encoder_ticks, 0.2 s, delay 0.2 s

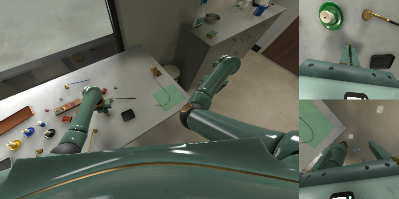R joints 38 -18 51 87 100 121 92, 440 -364 161, 0 0 -100, 0 -100 0, 110. L joints 17 7 -9 72 41 -104 44, 425 249 36, -1 1 -100, 9 -100 -1, 6. Torso joints 458. Base. Camera 98 -5 728, 49 -4 -87, -8 -100 0
2485,1842,2628,3041,3190,3424,3091,110,2244,2126,1947,2864,2515,868,2545,6,458,0,0,2048

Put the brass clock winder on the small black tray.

2485,1842,2628,3041,3190,3424,3092,110,2235,2107,1984,2957,2552,737,2591,0,458,0,0,2048
